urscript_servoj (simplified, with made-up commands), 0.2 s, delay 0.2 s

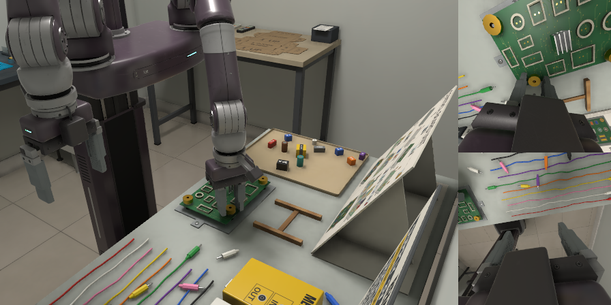R joints 45 15 29 107 0 29 -45, 299 -428 243, 0 1 -100, 0 -100 -1, 94. L joints -43 65 25 59 0 30 -169, 405 -131 40, 0 0 -100, 52 85 0, 33. Torso joints 824. Base. Camera 833 -739 606, -50 71 -50, 82 57 -2
right: servoj([0.7865, 0.2676, 0.5093, 1.8703, 0.0063, 0.4989, -0.7926])
right: rq_move(0)
left: servoj([-0.7471, 1.1312, 0.4424, 1.0375, 0.0020, 0.5313, -2.9457])
left: rq_move(166)
set_torso([0.824])
set_base([0.000, 0.000, 0.0000])

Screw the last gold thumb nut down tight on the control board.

right: servoj([0.7869, 0.2663, 0.5095, 1.8716, 0.0065, 0.4984, -0.7931])
left: servoj([-0.7441, 1.1231, 0.4495, 1.0466, 0.0172, 0.5174, -2.2165])
left: rq_move(167)
